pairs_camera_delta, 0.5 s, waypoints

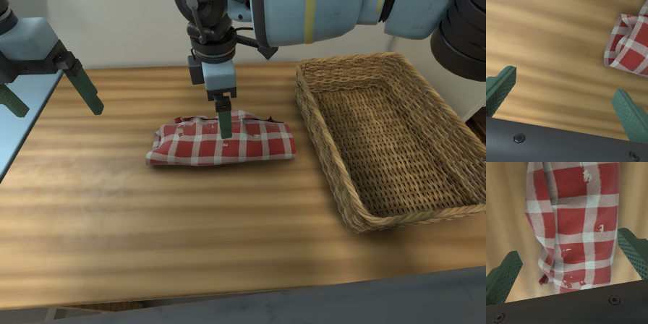R -43 -103 477, 1 57 82, 19 81 -56, 110. L -291 -87 375, 1 56 83, 100 -3 1, 110. Base. Camera 437, 0 -56 -83

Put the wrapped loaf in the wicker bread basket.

R: position x=-9 y=+9 z=-3 rotation rx=+0.1 ry=+5.0 rz=+7.3 | L: position x=-17 y=+12 z=-15 rotation rx=-0.5 ry=-0.1 rz=+0.1 | base forward=+0 left=+0 turn_left=+0.0
